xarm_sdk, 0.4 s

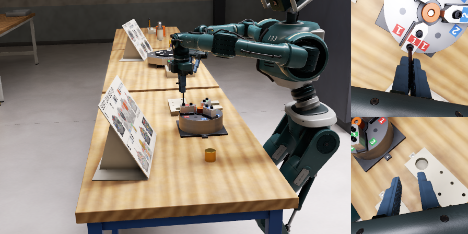R 402 -302 199, 31 55 -77, 86 -50 -1, 26. L 478 -21 181, 0 0 -100, -33 94 0, 6. Base. Camera 672 1836 692, -8 -94 -32, -100 9 -2
right.set_servo_cartesian([402.0, -302.0, 199.0, -179.3, -39.3, 59.3])
right.set_gripper_position(201)
left.set_servo_cartesian([478.1, -20.6, 181.1, 179.7, 0.1, -160.8])
left.set_gripper_position(43)
base.move(0.0, 0.0, 0.0)

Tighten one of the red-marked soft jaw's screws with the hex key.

right.set_servo_cartesian([402.0, -302.1, 199.0, -179.3, -39.3, 59.2])
left.set_servo_cartesian([477.7, -25.8, 181.1, 179.7, -0.1, -215.3])
left.set_gripper_position(0)
base.move(-0.1, 0.1, 0.0)
